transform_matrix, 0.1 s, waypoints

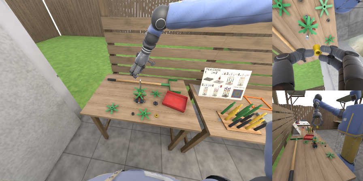R 702 11 317, 4 33 -94, -85 51 14, 13, tips 0 -21 158, 15 16 160, -15 14 160. Base. Head 1 43. Camera 139 -4 689, 73 2 -68, 2 -100 0
matrix: -0.532 -0.846 0.042 0.702 -0.791 0.514 0.332 0.011 -0.302 0.143 -0.942 0.317; gripper: 0.013; thumb: 0.000 -0.021 0.158; index: 0.015 0.016 0.160; middle: -0.015 0.014 0.160
base: 0.000 0.000 0.000
head: 0.022 0.750

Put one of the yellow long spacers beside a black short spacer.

matrix: -0.500 -0.865 0.024 0.668 -0.812 0.479 0.333 0.061 -0.300 0.147 -0.943 0.265; gripper: 0.000; thumb: 0.000 -0.016 0.156; index: 0.015 0.011 0.158; middle: -0.015 0.010 0.158
base: 0.000 0.000 -0.001
head: 0.020 0.751
